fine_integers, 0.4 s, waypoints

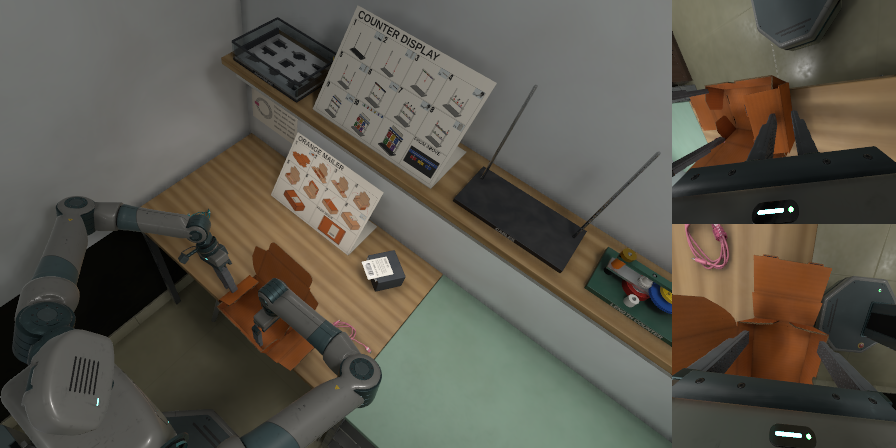R 535 -10 901, 2 0 -100, -100 5 -2, 128. L 539 209 891, -1 -47 -88, 4 88 -47, 28. Base. Camera 145 -397 2308, 49 30 -82, 64 -76 11
53462,-963,90073,-21610,22618,-172,12788,53884,20919,89117,-639,-30422,7641,2758,0,0,0

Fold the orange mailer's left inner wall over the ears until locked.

53480,-3632,89624,-21640,22634,-162,12800,53875,20962,88858,-607,-30451,7548,2743,-10,-25,-4
